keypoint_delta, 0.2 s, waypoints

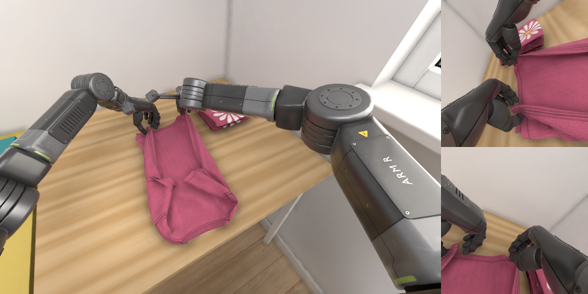R -125 417 557, -19 95 24, -19 -27 94, 0, tips 15 47 121, 22 56 125, 4 55 124, -13 50 122, -27 52 109. L -233 456 507, 0 100 0, -60 0 -80, 25, tips 15 -26 124, 21 -67 125, 4 -67 125, -12 -68 121, -28 -69 110. Base. Camera 479, 2 73 68, 100 -3 0

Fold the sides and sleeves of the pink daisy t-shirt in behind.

R500501499499499500500499500t502515493i499487495m501494497r500500500l500501500 L500472498495500495500502502t500500500i500500500m500500500r500500500l501500500 B500500500
